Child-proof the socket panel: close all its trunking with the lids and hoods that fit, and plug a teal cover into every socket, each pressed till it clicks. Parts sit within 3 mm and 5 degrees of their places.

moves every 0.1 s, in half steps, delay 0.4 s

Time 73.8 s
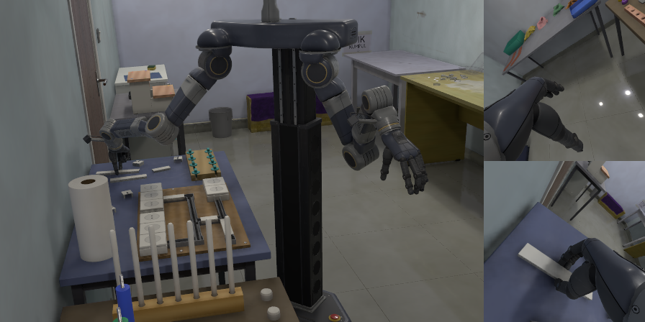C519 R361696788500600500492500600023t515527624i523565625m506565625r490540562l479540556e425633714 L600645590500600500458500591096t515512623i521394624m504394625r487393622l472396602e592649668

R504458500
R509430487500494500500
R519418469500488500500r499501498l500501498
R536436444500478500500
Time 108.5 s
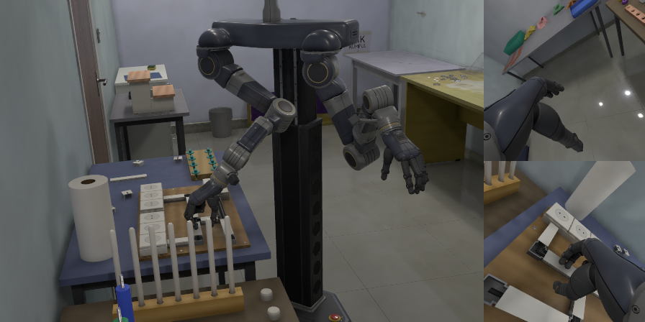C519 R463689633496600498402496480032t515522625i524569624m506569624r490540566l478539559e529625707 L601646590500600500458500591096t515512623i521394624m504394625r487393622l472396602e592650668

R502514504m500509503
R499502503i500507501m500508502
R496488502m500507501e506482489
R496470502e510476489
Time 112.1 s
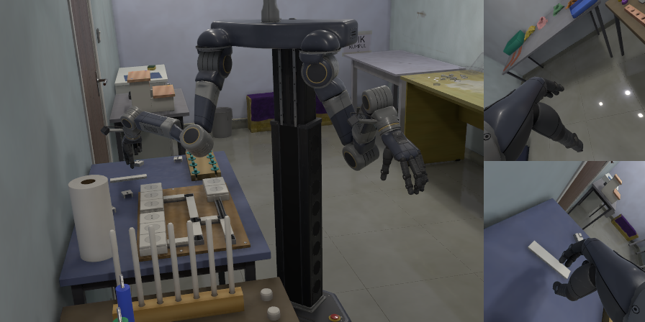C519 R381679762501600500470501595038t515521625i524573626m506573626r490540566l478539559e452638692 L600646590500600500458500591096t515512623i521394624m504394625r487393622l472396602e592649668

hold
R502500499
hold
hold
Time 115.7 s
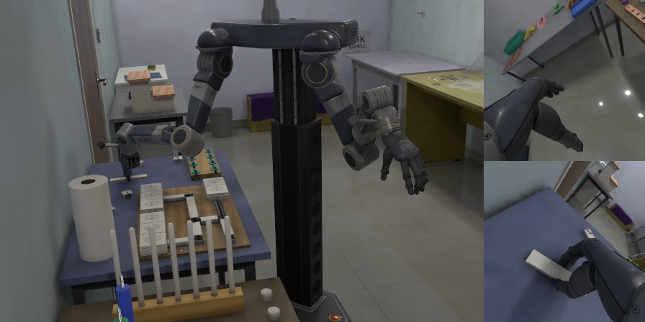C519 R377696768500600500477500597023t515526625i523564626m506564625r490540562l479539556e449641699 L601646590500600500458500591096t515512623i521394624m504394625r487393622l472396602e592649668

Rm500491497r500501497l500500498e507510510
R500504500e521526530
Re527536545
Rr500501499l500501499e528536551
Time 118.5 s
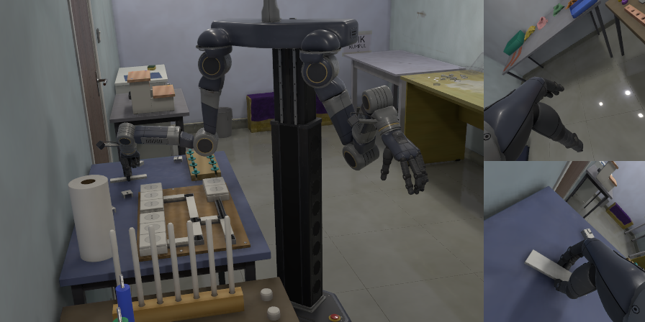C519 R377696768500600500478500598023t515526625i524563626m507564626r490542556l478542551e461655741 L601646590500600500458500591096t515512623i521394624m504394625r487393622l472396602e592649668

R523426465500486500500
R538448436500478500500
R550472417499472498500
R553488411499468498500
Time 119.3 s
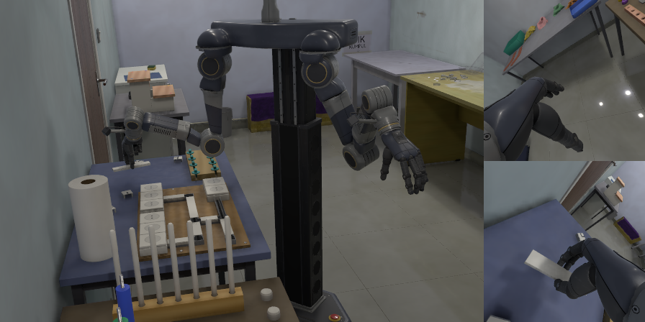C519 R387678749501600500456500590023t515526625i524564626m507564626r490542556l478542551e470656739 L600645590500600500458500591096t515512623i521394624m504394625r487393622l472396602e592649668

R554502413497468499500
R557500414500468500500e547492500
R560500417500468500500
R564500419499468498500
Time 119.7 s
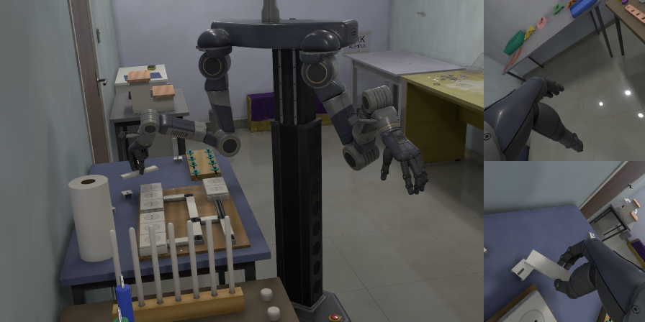C519 R399678729500600500435500576023t515526625i524564626m506564626r490543556l478542551e483656738 L601646590500600500458500591096t515512623i521394624m504394625r487393622l472396602e592649668

R567500422499466498500
R572500427497466499500
R576500431497468499500
R580500436500468500500
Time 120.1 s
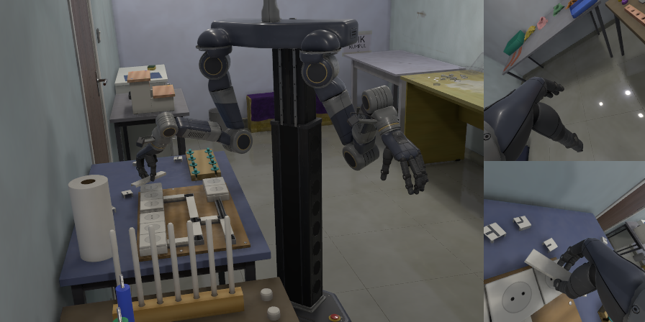C519 R412678710500600501419500558023t516526625i524564626m506564625r490543556l478542551e492654739 L601646590500600500458500591096t515512623i521394624m504394625r487393622l472396602e592649668

R586502442500468500500
R589502450499468498500e532486527
R592500457499468498500
R595500462500468500500
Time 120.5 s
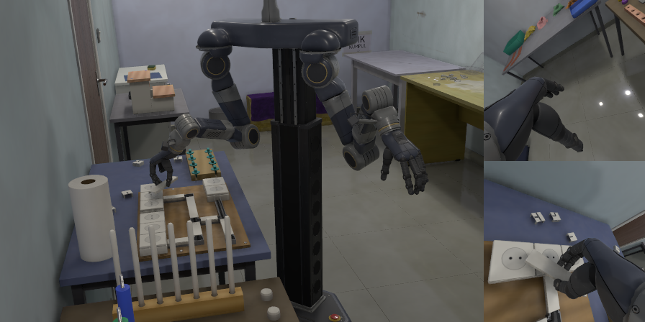C519 R426678696500600500408500539023t516526625i524564626m506564625r490543556l478542551e497653742 L601646590500600500458500591096t515512623i521394624m504394625r487393622l472396602e592649668

R597500466500468500500
R598500468499466498500
R594506469499468498500t501520494m500491496
R587514473499472498500
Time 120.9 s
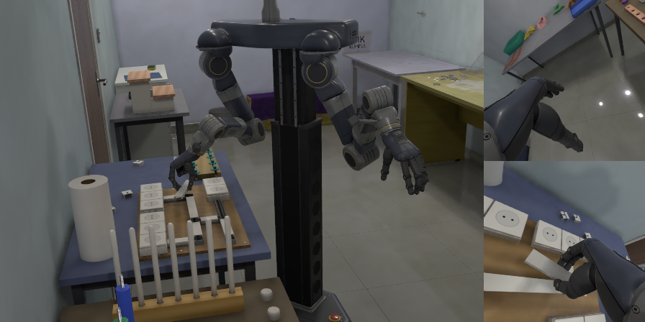C519 R449678684500600501401500512023t516526625i524564626m506564625r490543556l478542551e504649750 L601646590500600500458500591096t515512623i521394624m504394625r487393622l472396602e592649668

R563524479499478498500
R533530489
R511526499499496498500
hold
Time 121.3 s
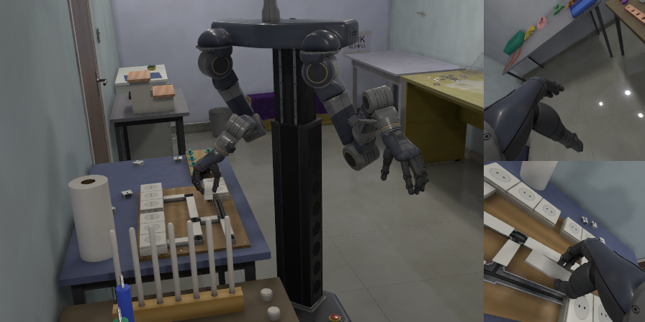C519 R469679676500600501401500489023t516526625i524563626m506564625r490543556l478542551e505648755 L601646590500600500458500591096t515512623i521394624m504394625r487393622l472396602e592649668

hold
hold
R498500501
R498502501498500501500
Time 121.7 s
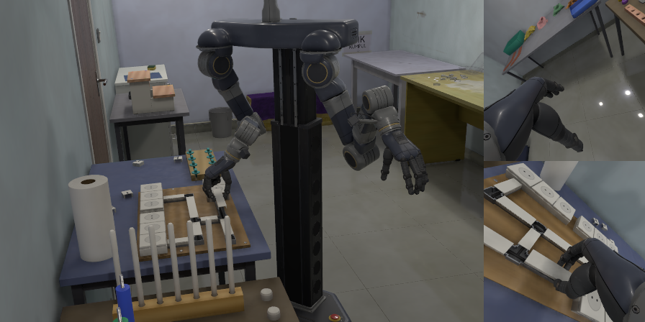C519 R474684675501600501401501483023t515526625i524563626m506564625r490543556l478542551e504647757 L601646590500600500458500591096t515512623i521394624m504394625r487393622l472396602e592649668

R496508502
R497514504498502501500
R499520503498502501500
R499520503
R499516503
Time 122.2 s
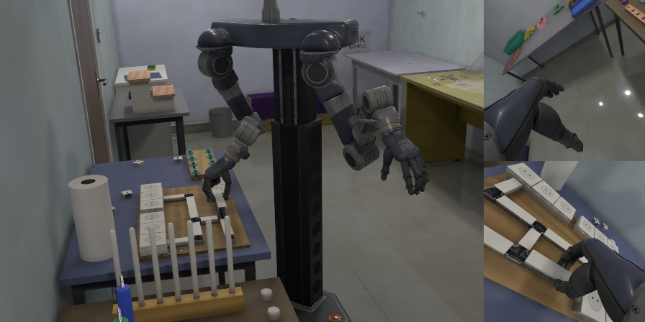C519 R474684674501600500401500483023t515526625i524563626m506564625r490543556l478542551e504647757 L601646590500600500458500591096t515512623i521394624m504394625r487393622l472396602e592649668

R498512501
R499512503
R499510503
hold
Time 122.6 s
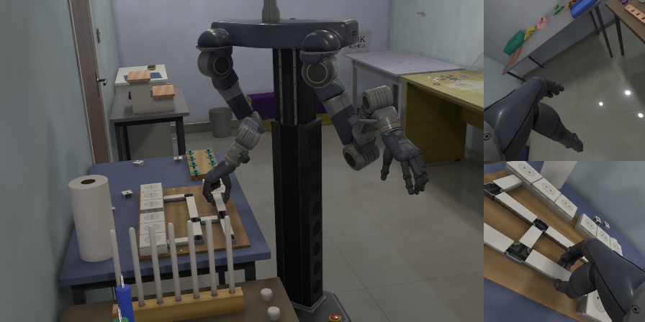C519 R473689675500600499401500484023t515526625i524563626m506564625r490543556l478542551e504647758 L601646590500600500458500591096t515512623i521394624m504394625r487393622l472396602e592649668

hold
R498502501t501515497i498492498m500494498
R498504501t500505499i499497499m500498499
Rt500499500i500501500m500501500
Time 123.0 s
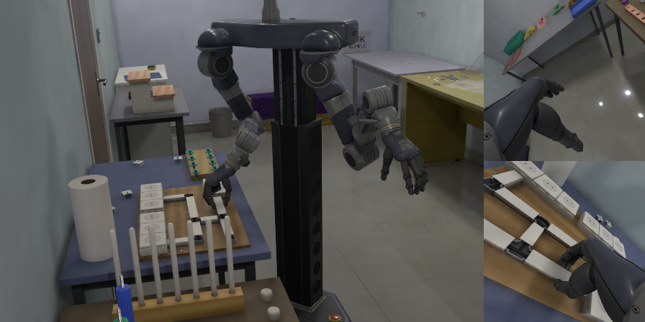C519 R473691675500600499401500484023t515526625i524563626m506564625r490543556l478542551e504647758 L601646590500600500458500591096t515512623i521394624m504394625r487393622l472396602e592649668

R499502503t500498500i501503500m500502500
R499500503t500497500i500504500m500504500
R501498502t500496500i500504500m500505500
R500490500i500506500m500505500r500498503l500498504
R498482501503500501500t500500499r500497504l500499503
R499482503r500498506l501498506
R502486504t500502500l501499503
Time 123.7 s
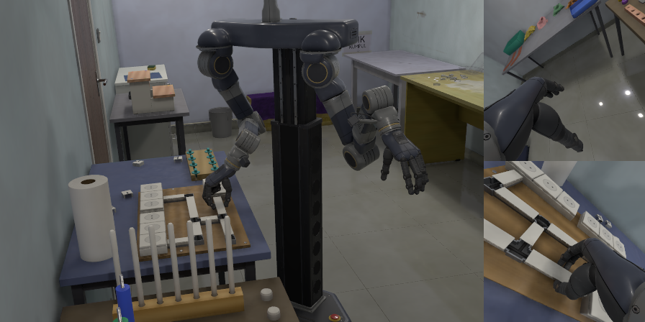C519 R473691675500600499401500484029t515522625i524567626m507567625r490543556l478542551e504647758 L601646590500600500458500591096t515512623i521394624m504394625r487393622l472396602e592649668

R515492504r500500502l500500502
R529496506r500500502l500500502
R530500508i499499500r500500502e512492507
R523506507r500500502e512492507
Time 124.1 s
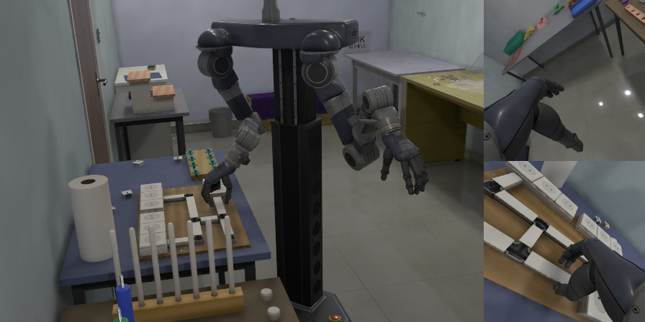C519 R473688674500600500401500484035t515521624i524572626m507571625r490540560l478540554e504647757 L601646590500600500458500591096t515512623i521394624m504394625r487393622l472396602e592649668

R511514504r500500502l501500502
R501518502r500500502
R499522503
R502528504i501502500
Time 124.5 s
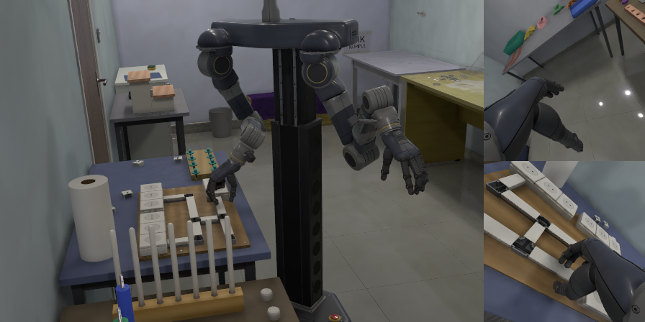C519 R479687675500600500401500484034t515522625i524571626m507571625r490540564l478539558e506646758 L601646590500600500458500591096t515512623i521394624m504394625r487393622l472396602e592649668

R504530503m500502501
R504530503i501504501
Ri501505502m500504502
Ri501506503
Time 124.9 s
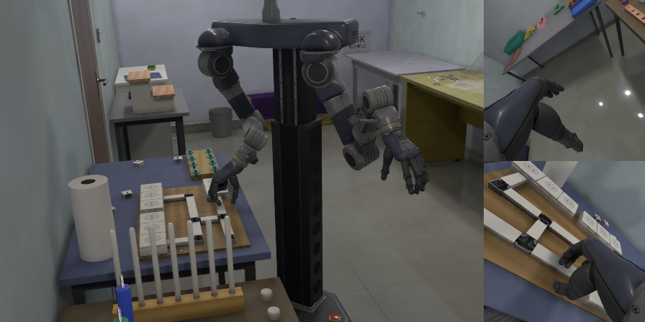C519 R479689675498600499401498484032t515522625i523568625m507569624r490540566l479539559e506646759 L601645590500600500458500591096t515512623i521394624m504394625r487393622l472396602e592649668

Ri502507503m499505503
Ri502508503m499506503
R504528503t500497500i502512502m499510503
R504520503t500495500i502515502m500513503
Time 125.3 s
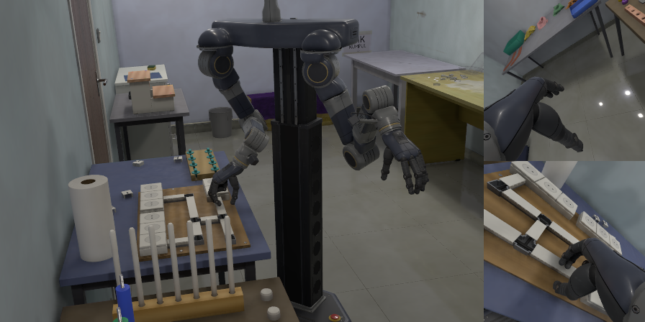C519 R479689675497600498401496484031t515522625i523568624m506568623r490540566l479539559e506646759 L601646590500600500458500591096t515512623i521394624m504394625r487393622l472396602e592649668

R504510503i502516502m500513503
R498500501i502516502m500512503
R494488501i502514501
R494470501i501505500
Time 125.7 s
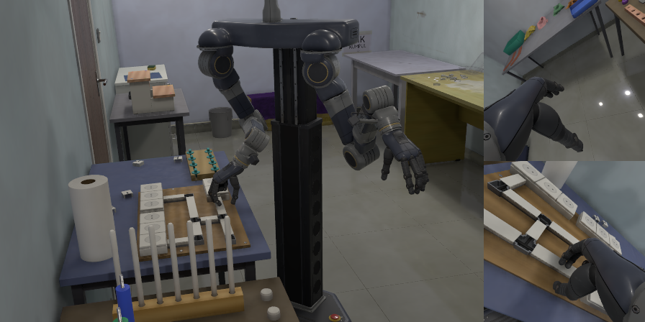C519 R480689676497600499401497484037t515520625i523571625m506573624r490540566l479539559e506646759 L601646590500600500458500591096t515512623i521394624m504394625r487393622l472396602e592649668

R492456502i499494499m500497499
R462456498499498498500i498491499m501493498
R428462496500494500500i499492499m501493498
R403476495500492500500m500496499
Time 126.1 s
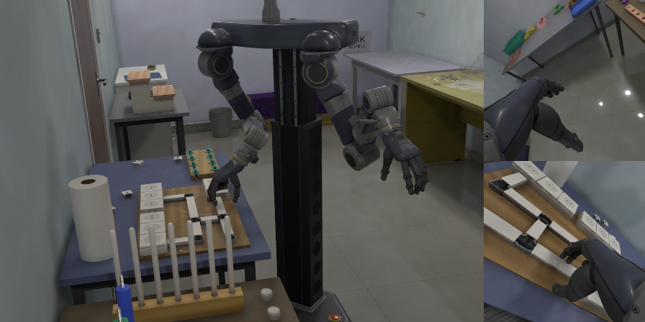C519 R480687676499600500401499484053t515517625i525586626m506584627r490540566l479539559e506646759 L601646590500600500458500591096t515512623i521394624m504394625r487393622l472396602e592650668

R394492494500492500500i500498500
R392498495498494501500
R391498498498494501500
R392498506500492500500
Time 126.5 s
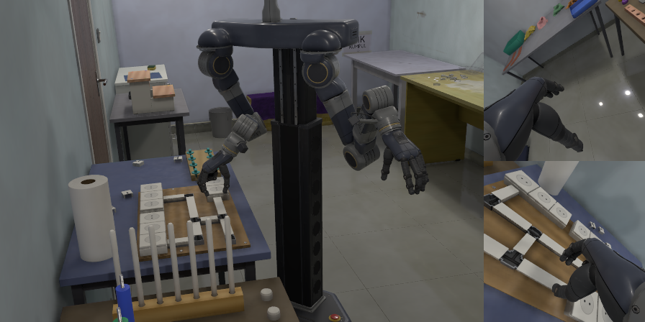C519 R466678675500600500402500480045t515517625i524577625m507577625r490540566l479539559e504648755 L601646590500600500458500591096t515512623i521394624m504394625r487393622l472396602e592649668

R395500516500492500500
R396500529498492501500
R400500540498492501500
R406498553499494503500
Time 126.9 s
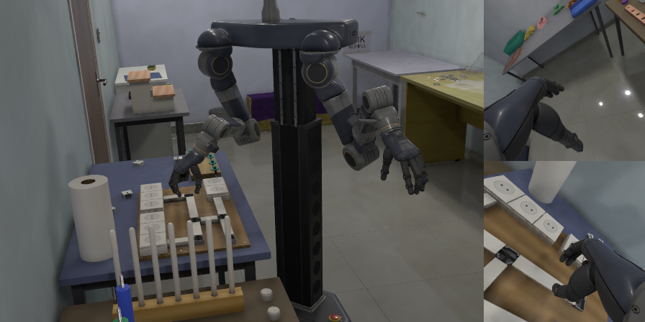C519 R445678674500600500403500476044t515517625i524576625m506577625r490540566l479539559e499651751 L601646590500600500458500591096t515512623i521394624m504394625r487393622l472396602e592649668

R412498563501494502500
R418500571500492500500
R423500576500492500500
R427500580501492502500
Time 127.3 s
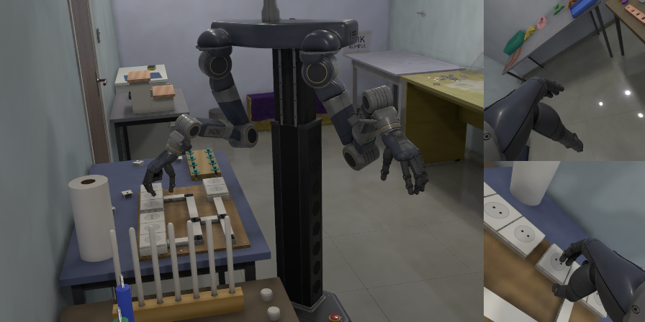C519 R423678681500600500405500470044t515517625i524576625m506577625r490540566l479539559e496653746 L601646590500600500458500591096t515512623i521394624m504394625r487393622l472396602e592649668

R431500585501492502500
R434502586500492500500
R433502584500492500500
R438508580500494500500
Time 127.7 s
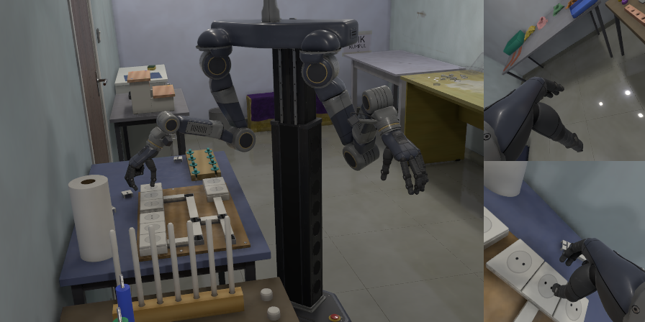C519 R403677699500600500407500464044t515517625i524576625m506577625r490540566l479539559e492654740 L601646590500600500458500591096t515512623i521394624m504394625r487393622l472396602e592649668

R445516572500494500500
R466524545
R487528519
R498518505
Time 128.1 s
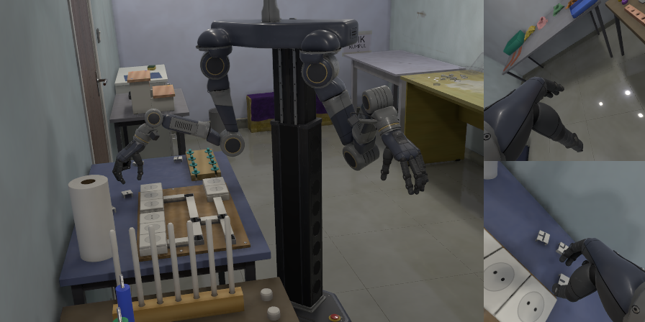C519 R389678717500600500409500459044t515517625i524576625m506577625r490540566l479539559e482656736 L601646590500600500458500591096t515512623i521394624m504394625r487393622l472396602e592649668

R501506502
R501500502
hold
R501502502
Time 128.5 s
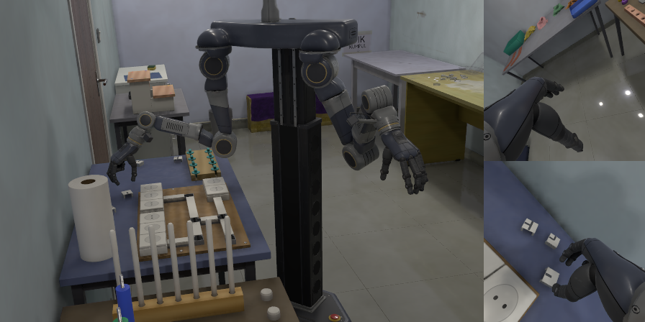C519 R384683723500600500409500458044t515517625i524576625m506577625r490540566l479539559e479656736 L600645590500600500458500591096t515512623i521394624m504394625r487393622l472396602e592649668

R501516502
R503532501498498501500
R503542501
R503542501
R501532502
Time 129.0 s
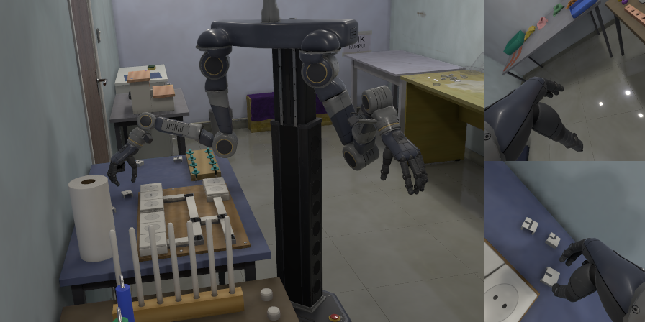C519 R384684723500600500409500458044t515517625i524576625m506577625r490540566l479539559e480656736 L600645590500600500458500591096t515512623i521394624m504394625r487393622l472396602e592649668

R501520502
R501510502
hold
hold
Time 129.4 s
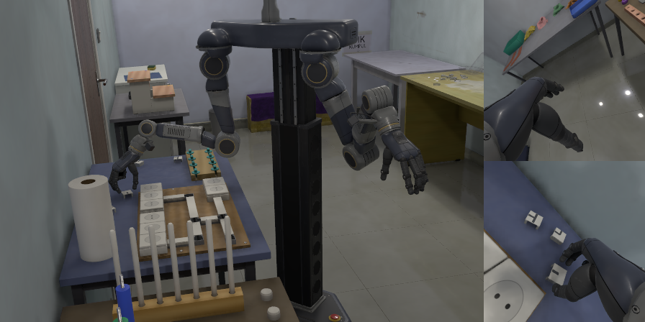C519 R384693723500600499410500457044t515517625i524576625m506577625r490540566l479539559e482656736 L601646590500600500458500591096t515512623i521394624m504394625r487393622l472396602e592649668

hold
Rt500505500i500495500m500495500
hold
Rt500505500i500495500m500495500
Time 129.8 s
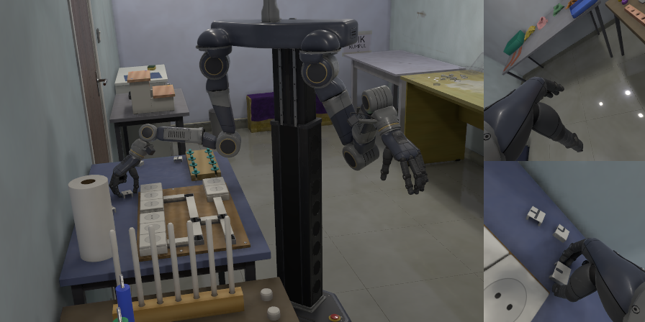C519 R384695723500600499410500457044t515517625i524576625m506577625r490540566l479539559e483656736 L601646590500600500458500591096t515512623i521394624m504394625r487393622l472396602e592649668

Rt500505500i500495500m500495500
Rt500503500i500498500m500499500
Rt500507498i499497499m500497499r500500498l500500498
Rm500498499r500500497
Rt501508498i499495499m500495499l500500497
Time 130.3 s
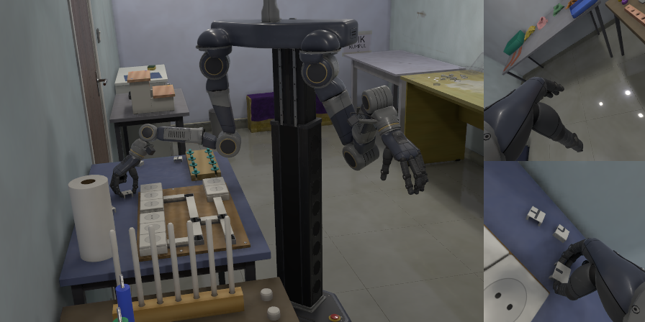C519 R384695723500600499410500457035t515522625i524571625m506571625r490540566l479539559e483656736 L601646590500600500458500591096t515512623i521394624m504394625r487393622l472396602e592649668

Rr500500497
Rr500500497l501501498
Rm500496499l501501498
R501488502t500508499r500501497l500501498
R501468502
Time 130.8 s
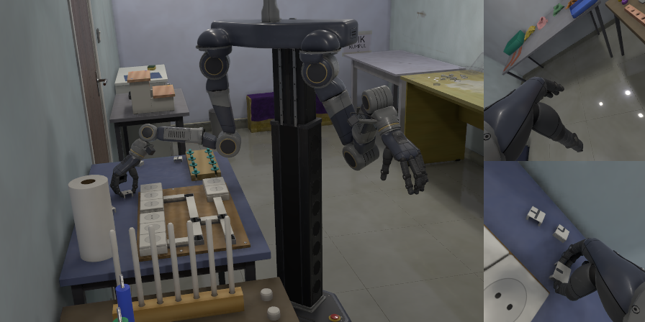C519 R384695723500600499410500457032t515523624i523570625m506570625r490540563l479539557e483656736 L601646590500600500458500591096t515512623i521394624m504394625r487393622l472396602e592649668

R506444495500496500500l500501498
R517424483500486500500
R534428464500472500500
R553452444500456500500
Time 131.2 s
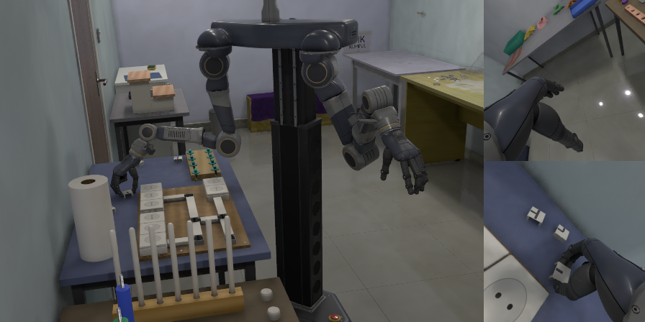C519 R385693723500600500410500457032t515523624i523570625m506570625r490541560l479541554e482656736 L601646590500600500458500591096t515512623i521394624m504394625r487393622l472396602e592649668

R567478431500446500500
R571492429500442500500
R571498429499442498500
R568500428499444498500
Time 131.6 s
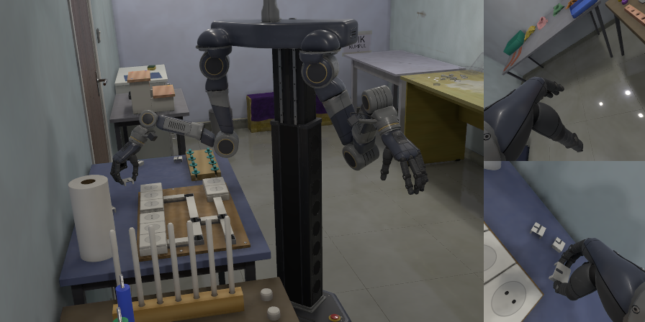C519 R390678717499600500417499444032t515523624i523569625m506570626r490541559l479541553e481656736 L600645590500600500458500591096t515512623i521394624m504394625r487393622l472396602e592649668

R568500428499444498500
R568500428499444498500
R568500428499444498500
R568500428497444499500
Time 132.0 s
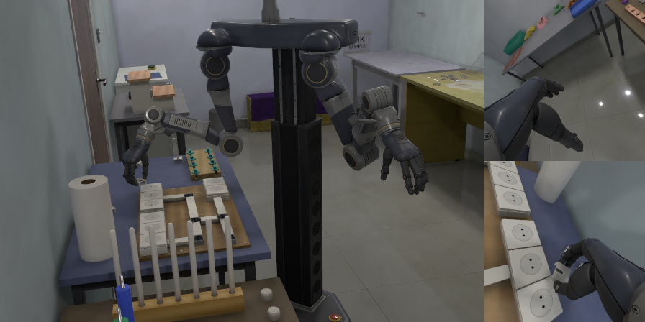C519 R405677701499600500449500414032t515523624i523569625m506570626r490541559l479541553e485656737 L601646590500600500458500591096t515512623i521394624m504394625r487393622l472396602e592649668

R568498428498444501500
R571500429500444500500
R569500430499444498500
R569500430499444498500
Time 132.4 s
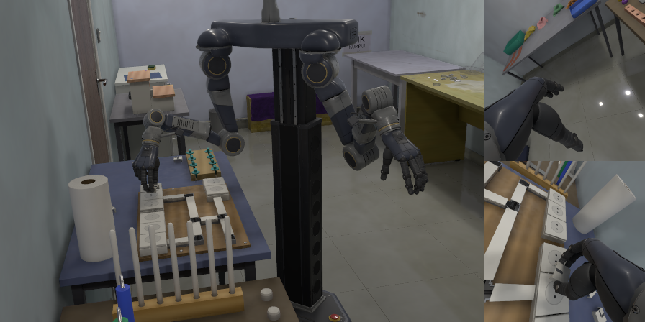C519 R420677684500600500489500401032t515523624i523569625m506570626r490541559l479541553e482656739 L601646590500600500458500591096t515512623i521394624m504394625r487393622l472396602e592649668

R568498428499444498500e440498484
R568498428499444498500e430494478
R567500431497446499500
R568498428497444499500
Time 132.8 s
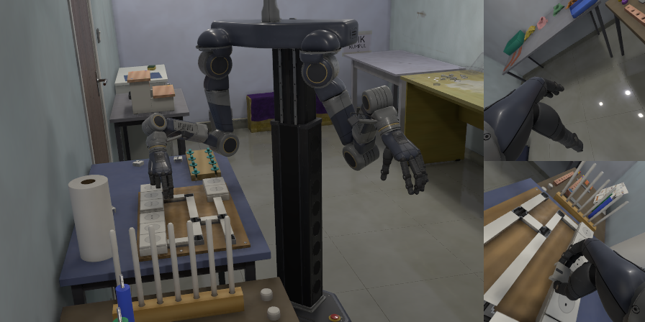C519 R435677668500600500532500405032t515523624i523569625m506570625r490541559l479541553e474656737 L601646590500600500458500591096t515512623i521394624m504394625r487393622l472396602e592649668

R568498428497444499500
R568498428497444499500
R570498428499446498500
R570498428499446498500
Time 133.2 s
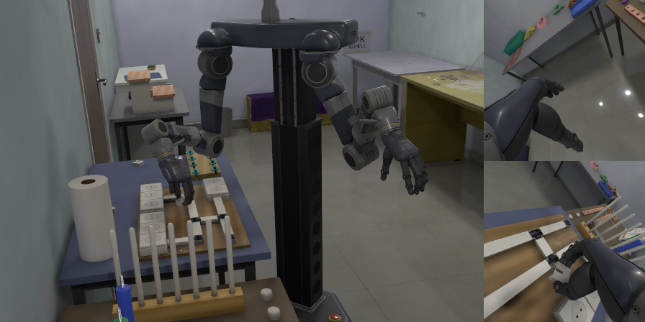C519 R448677654500600500565500424032t515523624i523569625m506570626r490541559l479541553e462655733 L601646590500600500458500591096t515512623i521394624m504394625r487393622l472396602e592649668

R570498428497444499500
R567498427497444499500
R565504430497446499500
R561516436497452499500
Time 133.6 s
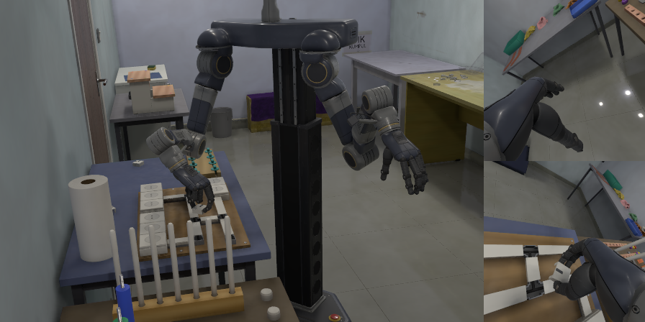C519 R463677638500600501591500458032t515523624i523569625m506570625r490541559l479541553e448649716 L601646590500600500458500591096t515512623i521394624m504394625r487393622l472396602e592649668

R547524454497464499500
R525530477497480499500
R506528495
R498514501500500500500
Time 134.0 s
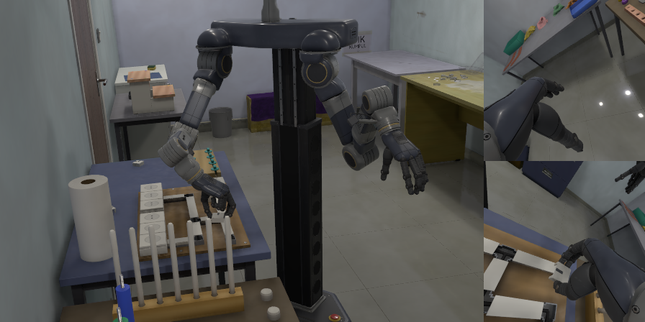C519 R480678619500600501600500504032t515523624i523569625m506570625r490541559l479541553e449631687 L601646590500600500458500591096t515512623i521394624m504394625r487393622l472396602e592649668

R497502504500500500500
hold
hold
Ri500496500r500501499
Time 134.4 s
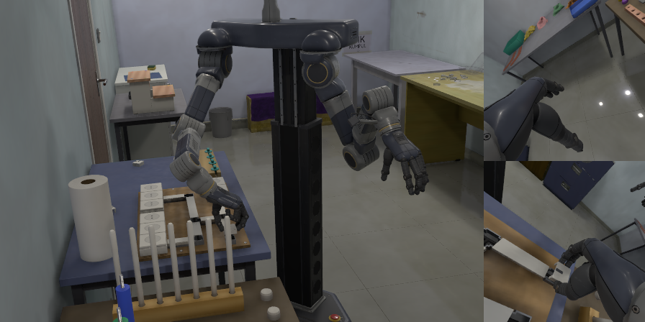C519 R485684614501600500598499517032t515523624i523569625m506570626r490541559l479541553e453627681 L601646590500600500458500591096t515512623i521394624m504394625r487393622l472396602e592649668

hold
hold
R498498505
hold
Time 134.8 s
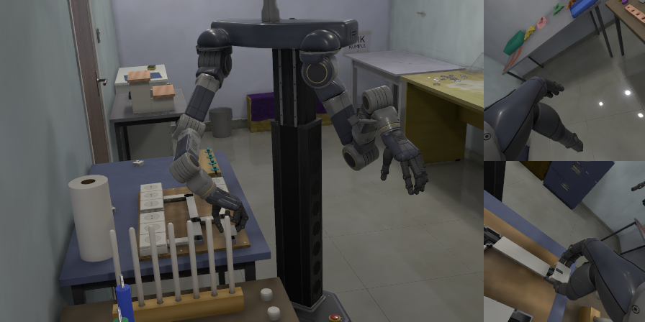C519 R485684614501600500598499518032t515523624i523569625m506570626r490541559l479541553e453627681 L601646590500600500458500591096t515512623i521394624m504394625r487393622l472396602e592649668

hold
hold
R501502502500502500500
R503506501498504501500
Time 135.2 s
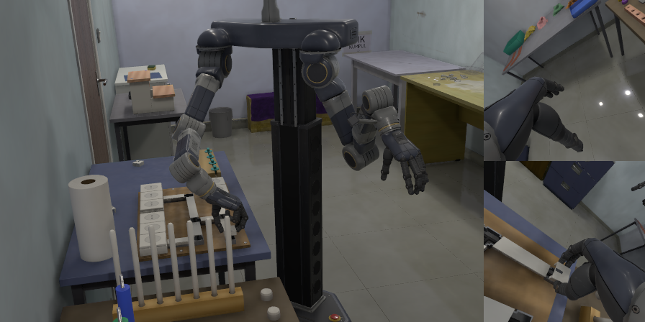C519 R484684614501600500598499517032t515523624i524569626m506570626r490542558l479541553e453627681 L601646590500600500458500591096t515512623i521394624m504394625r487393622l472396602e592649668

R504512503498504501500
R500518504
R499520503
R499518503
R501516502
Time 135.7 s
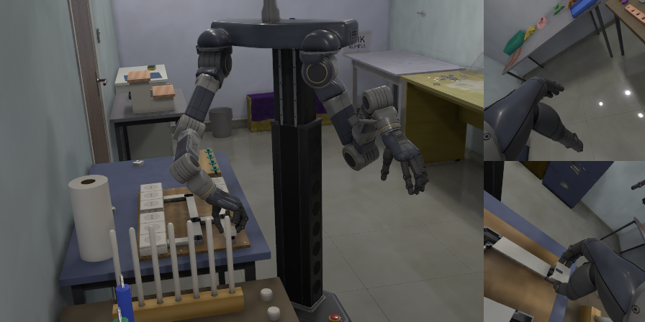C519 R485685614500600500599500516032t515523624i524569626m506570626r490542558l479541553e453628681 L601646590500600500458500591096t515512623i521394624m504394625r487393622l472396602e592649668

R499516503
R499508503
hold
hold
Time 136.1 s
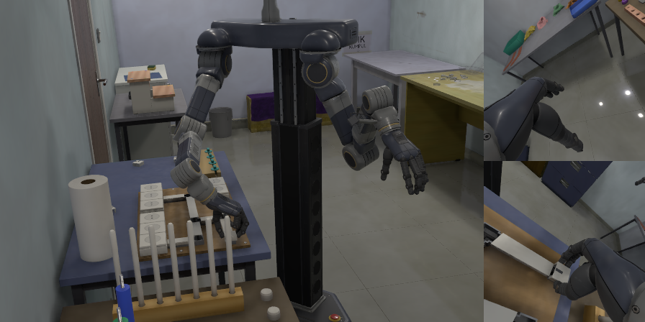C519 R485690614500600500599500515032t515523624i524569626m506570626r490542558l479541553e454628681 L601646590500600500458500591096t515512623i521394624m504394625r487393622l472396602e592649668

R501502502t500504499i500498499m500498499
Rt500499500i500499500m500499500
Rt500499500i500502500m500502500
R499498503t500498500i500503500m500503500
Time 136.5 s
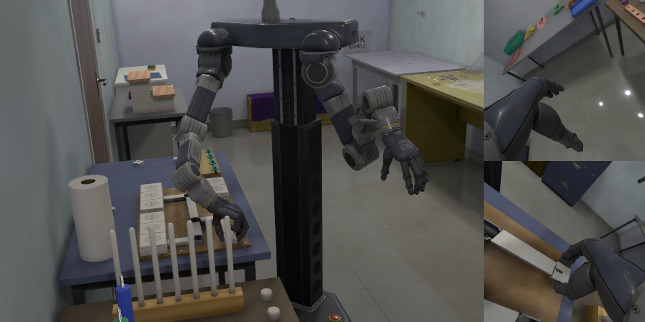C519 R485691614500600500599500515032t515523624i524569626m506570626r490542558l479541553e454628681 L601646590500600500458500591096t515512623i521394624m504394625r487393622l472396602e592649668

Rt500497500i500505500m500505500
R499494503t500496500i500506500m500504500r500500502l500499501
R500488504t500498500i500504500l500500503
R500482504i500501500r500497504l500498505
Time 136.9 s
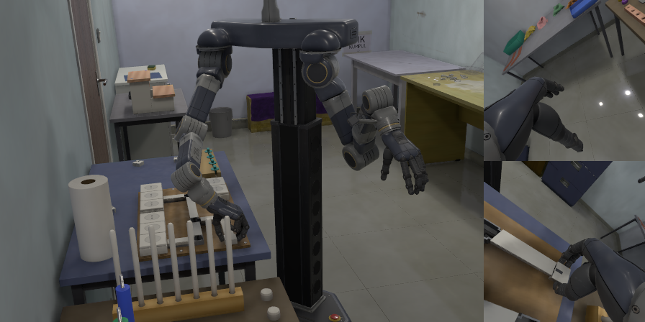C519 R485692614500600500599500515034t515521625i524570626m506570626r490542558l479541553e455628681 L601646590500600500458500591096t515512623i521394624m504394625r487393622l472396602e592649668

R500482504r500498504
R499484503
R499490503t500501500r500500502l500500502
Rr500500502l501500502
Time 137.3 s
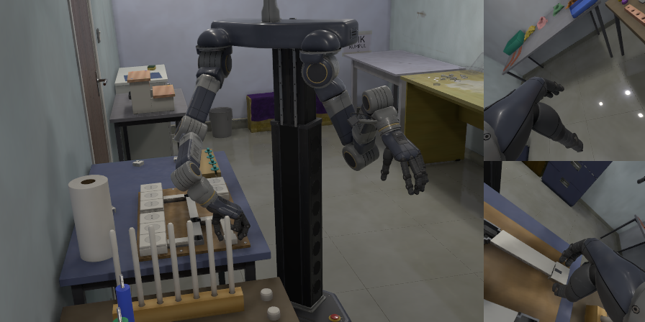C519 R485690614500600500599500515043t515518625i524576626m506575625r490542559l478541554e454629681 L601646590500600500458500591096t515512623i521394624m504394625r487393622l472396602e592649668

Rr500500502
Rr500500502
R496498502
R482496500
